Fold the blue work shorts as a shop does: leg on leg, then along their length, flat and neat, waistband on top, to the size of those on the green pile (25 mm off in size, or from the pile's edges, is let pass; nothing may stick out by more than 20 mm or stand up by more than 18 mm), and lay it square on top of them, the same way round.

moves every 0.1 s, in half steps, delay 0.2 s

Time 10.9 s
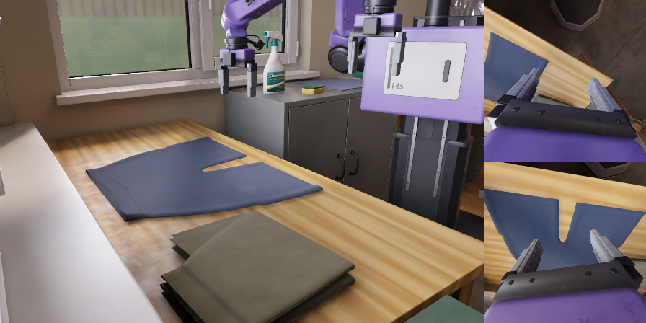C519 R496548541500600500578500438094e573458536 L578528485500600500578500438094e653473447

hold
B505500500
B516500502
B533500504
B547500506
B558500507
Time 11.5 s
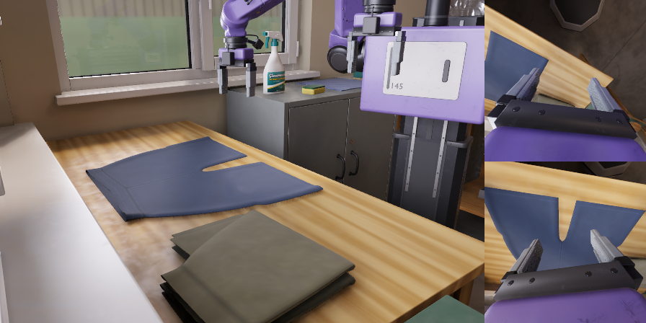C519 R495548539500600499578500438094e571458535 L577527483500600499578500438094e652473445

B561500507
B560500507
B551500506
B539500505
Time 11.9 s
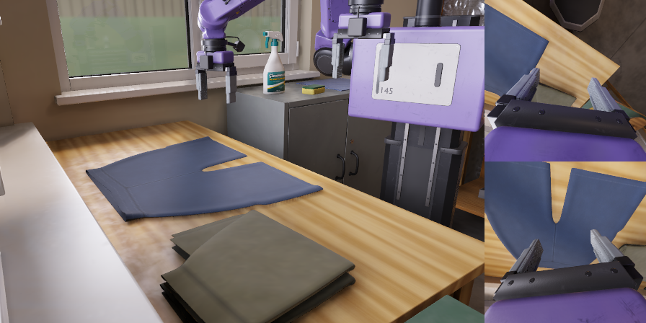C519 R480549518500600500579500439094e558458517 L562528462500600500579500439094e640473429

B522500503
B508500498
B500500487
B498500471
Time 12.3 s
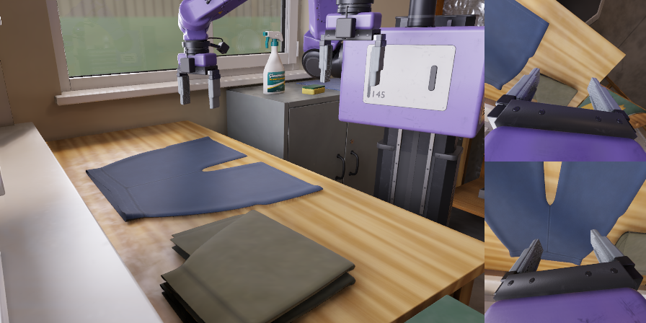C519 R471549504501600500580500440094e549458503 L555528450500600500580500440094e632473416

R501500504 B499500455
L494502499 B500500442
R496502503 B501500432
L498500502 B500500424
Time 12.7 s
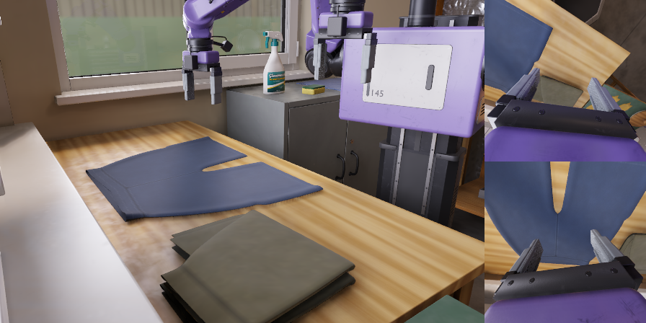C519 R472548521500600500573500432094e548458510 L549528458500600500573500432094e621473415

B500500420
R503498504 B500500419
B500500421
B500500426
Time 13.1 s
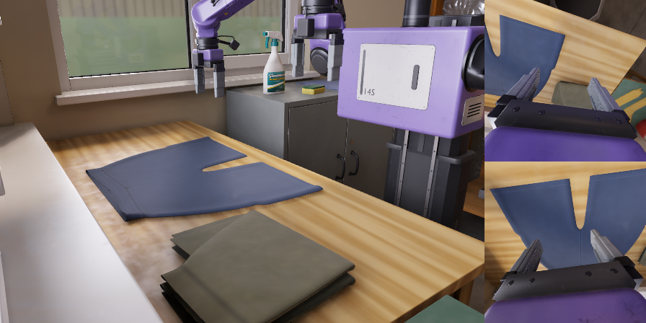C519 R476548549500600500559500419094e548458522 L540528473500600500559500419094e605473416

B500500435
B500500446
R502500498 B500500459
R499500496 B500500474
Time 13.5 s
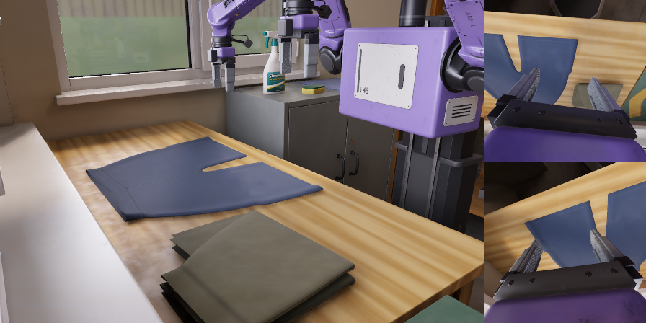C519 R486548579500600499541499409094e552458539 L532528491500600500541500409094e582473423

hold
R497498494 L501500496
L501500496
hold
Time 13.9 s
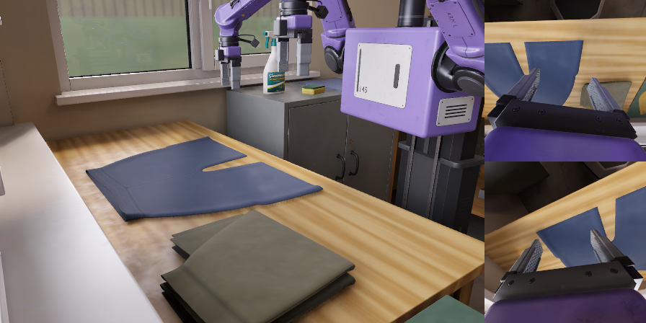C519 R489548585500600499536499407094e553458542 L531528495500600500536500407094e577473425

hold
hold
L496502484500492500500
L491504465500482500500
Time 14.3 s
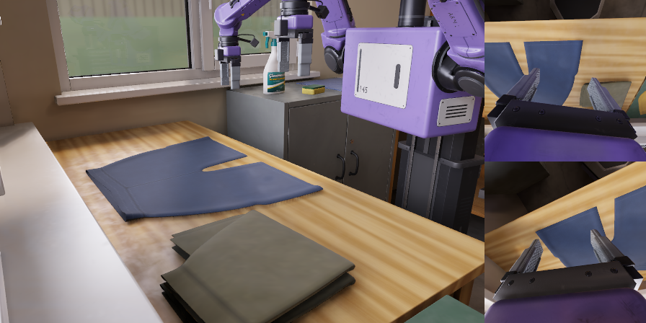C519 R489548584500600500537500407094e553458542 L531528494500600500537500407094e578473424

L483506440502468500500
L478508424502460500496
L475510417502456500500
L477510414502454500496
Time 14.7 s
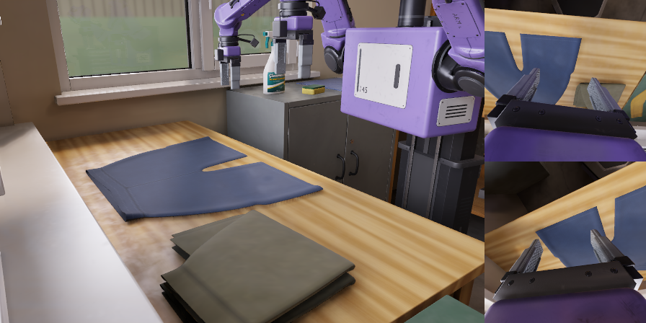C519 R489548584500600499537499407094e553458542 L529528488500600501548501412094e579473421

L477510416502454500500
L477508414502454500500
L475508415502454500500
L475508415502454500497
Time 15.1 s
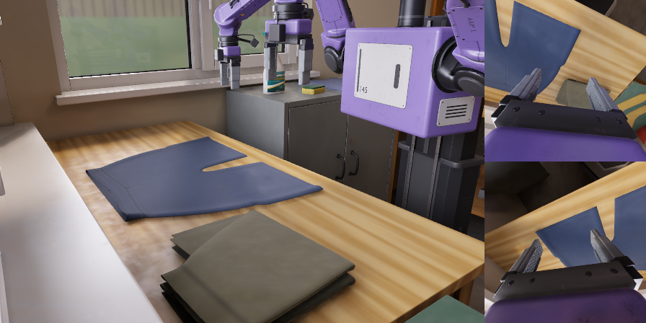C519 R489548584500600499537499407094e553458542 L525530471500600502573502431089e584476410

L475510415502454500500
L475510415500454500500
L475510415500454500500
L475510415500454500497
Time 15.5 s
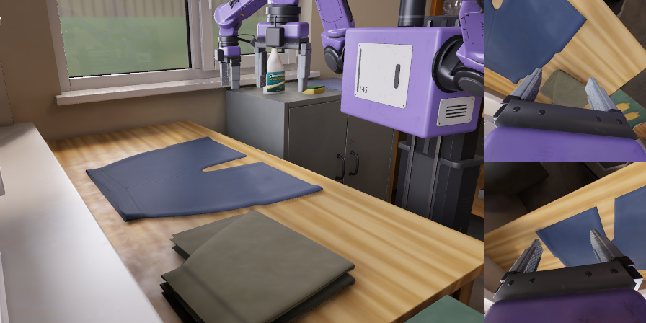C519 R489548584500600499537499407094e553458542 L520532457499600504588503452086e588478406

L475510415502454500500
L475510415502454500500
L475508415502454500500
L475508415502454502497
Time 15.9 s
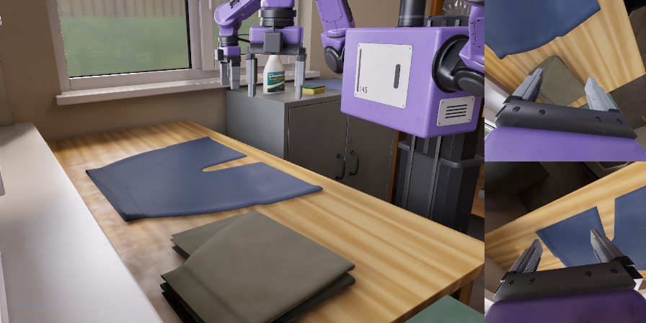C519 R489548584500600499537500407094e553458542 L515534440498600505598502482083e591482400

L475508415500454502500
L475510415502454500500
L475510417502456500500
L475510415502454500497
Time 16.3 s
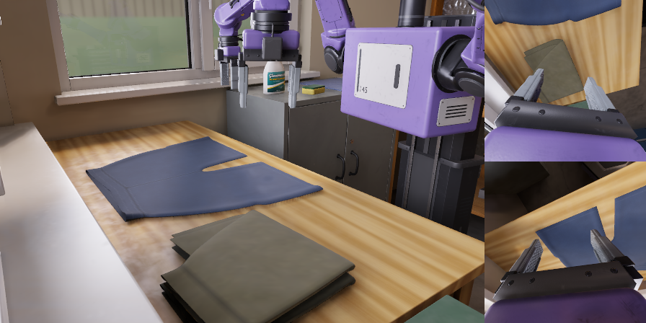C519 R489548584500600500537500407094e553458542 L511535425497600505599503510080e593484397

L475510415500454500500
L475508415500454500500
L475508415502456500500
L475510415502454500496
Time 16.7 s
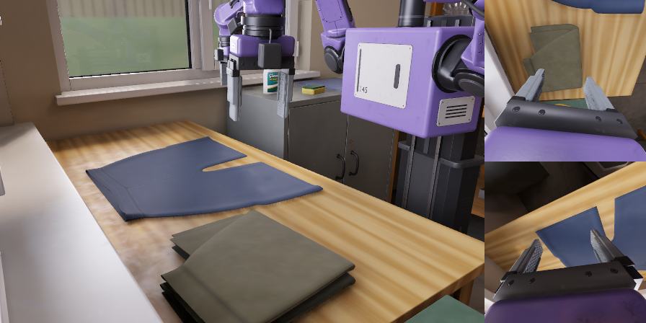C519 R489548584500600500537500407094e553458542 L507537412496600505594502535077e592486396

L475510415502454500500
L475510415500454500500
L475508415500456502500
L475508417500456502500
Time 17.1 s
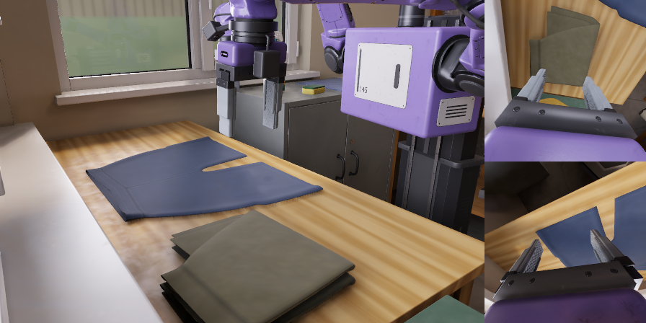C519 R489548584500600500537500407094e553458542 L502539395495600506578500562073e588490397

L476508423500458502500
L479508430500462500497
L483508444500470500500
L488504459500478500500
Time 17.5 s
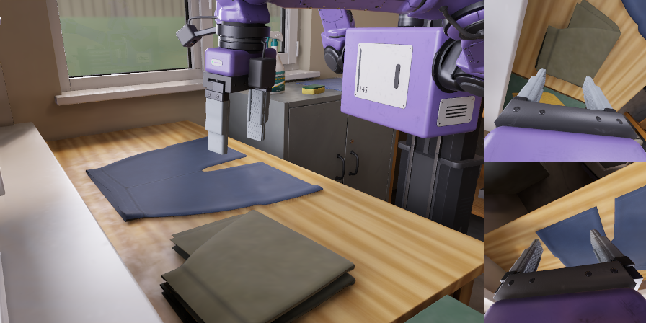C519 R489548584500600500537500407094e553458542 L498540382493600505562500579073e584492398

L492502477
L497500490500494500500
hold
hold
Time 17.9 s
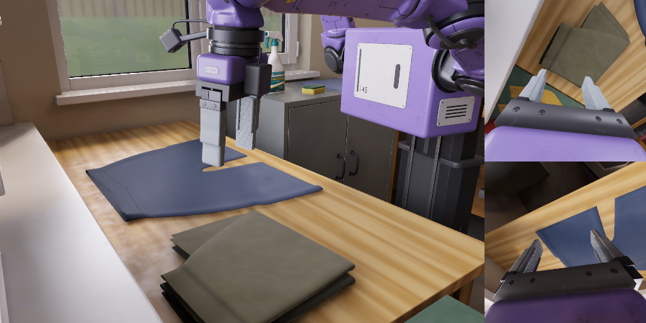C519 R489548584500600500537500407094e553458542 L496541375493600505551500586070e578496401

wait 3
R500500498
R497504494500496500500
R494508485498492500500
R488516472498486500500
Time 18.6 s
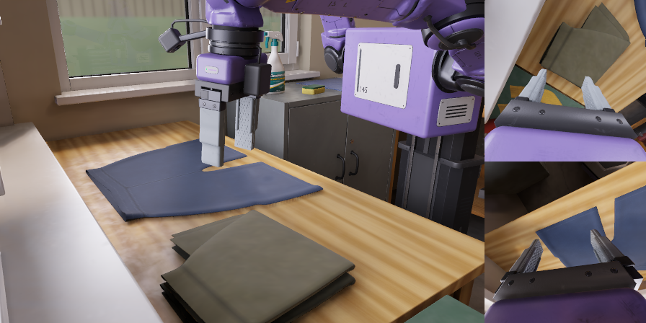C519 R489548584500600500537500407094e553458542 L496541375493600504551500586070e578496402

R483524456496478499500
R477532441494472499500
R474538425492466499500
R474546407490460502500
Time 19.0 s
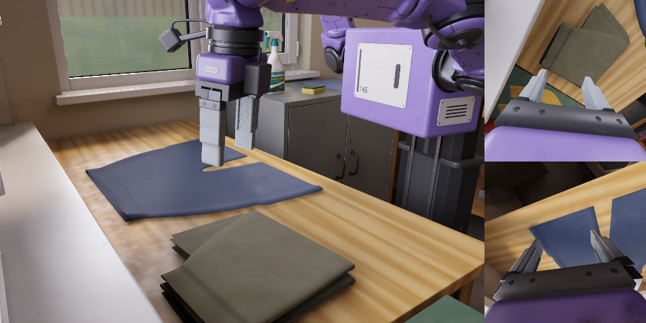C519 R486552577501600498548497412094e551459541 L496541375493600504551500586070e578496402

R477550388486452502500
R480554369484446502500
R488556352480442503500
R497558335476438504500
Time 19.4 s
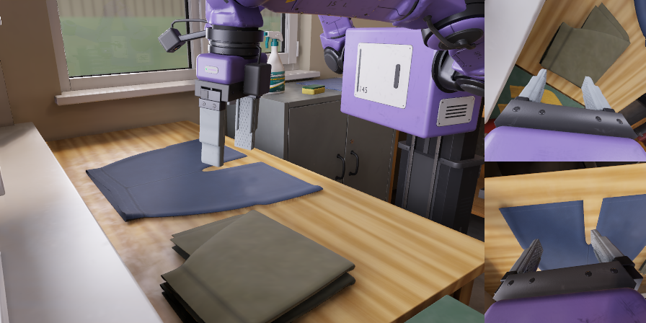C519 R482559562501600492567493426094e549460541 L496541375493600504551500586070e578496402

R511556316473436506500e477514497
R528552299468434505500e477516495
R555548289464434505500e477516493
R585546285462434502500e475518498
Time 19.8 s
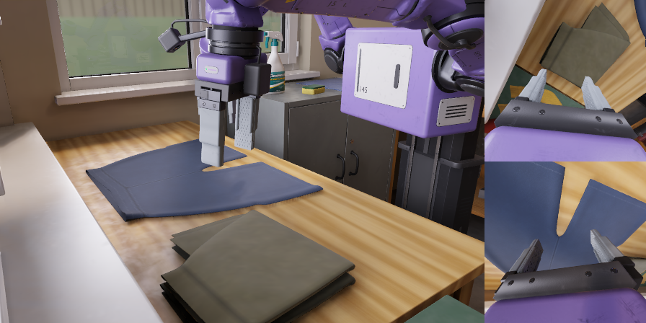C519 R482570532505598480589487457094e545462541 L496541375493600504551500586070e578496402

R619542286462436500500
R650534291461440496500
R676516297459442494500
R695500305458452490500
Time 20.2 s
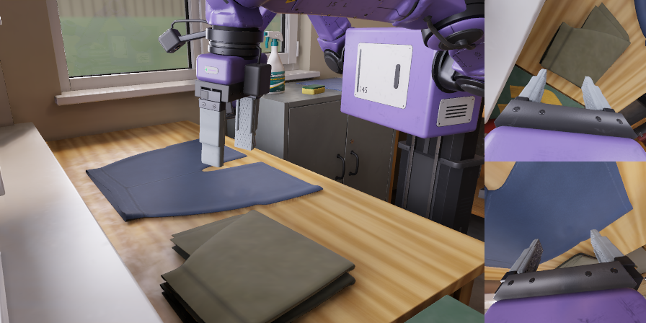C519 R497578494515592463599483499094e541466539 L496541375493600504551500586070e578496402

R710488312463474481500e470530488
R709484319473512466500e464542479
R675484334485550458500e460552476
R614486357494574458500e460556478
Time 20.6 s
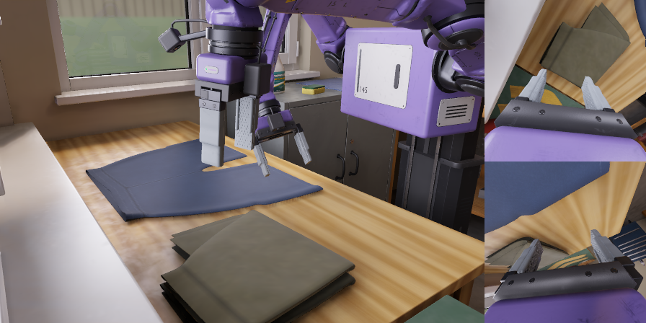C519 R531579460532580449594479527094e538470537 L496541375493600504551500586070e578496402

R554488387499584468500e461554484
R513490415502586473500e462552490
R493492438507586477500e463552494
R485492456511584476500e463552497
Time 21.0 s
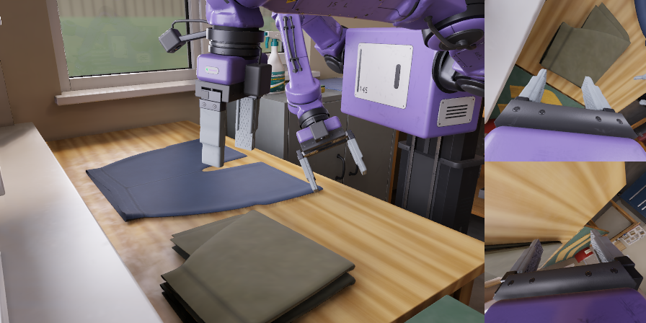C519 R550576435524571434590458489094e532478532 L496541375493600505551500586070e578496402

R484494474514582476500e467552497
R487494492518580475500e471552496
R491496507520578475500e475550496
R495498521522576472500e479546495
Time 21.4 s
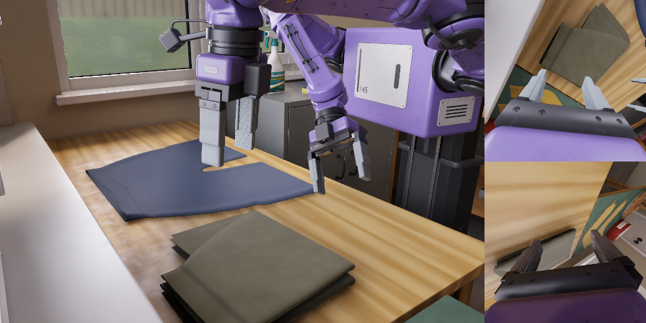C519 R548575427497575434561449440094e525489530 L496541375493600505551500586070e578496402

R501498532524572472500e481544495
R504498542526568474500e483542496
R509496549528562473500e486538498
R514494554530558473500e488538498
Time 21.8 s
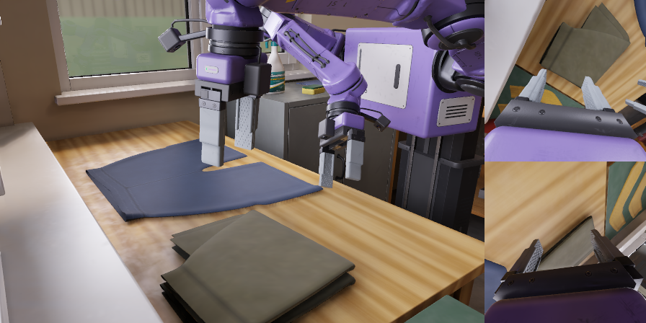C519 R548575431486584447524451416094e522495530 L496541375493600504551500586070e578496402

R519492558531552475500e490536498
R523490557531548477500e491538495
R525488555529542479500e493530497
R524486551527538480500e494526499
